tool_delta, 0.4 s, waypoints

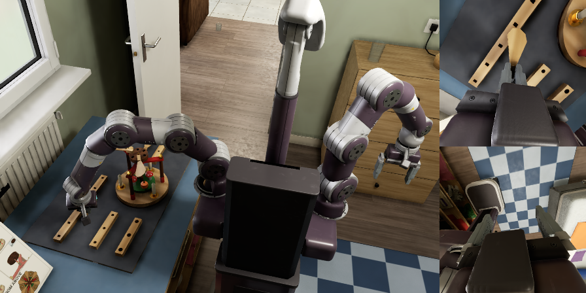R 633 866 899, 0 100 0, 98 0 -21, 94. L -437 1080 888, -14 92 36, 97 6 22, 11. Base. Camera 1166, 3 65 76, 100 -5 0

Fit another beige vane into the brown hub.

R501500500500500500500 L556544457513492426489 B500500500
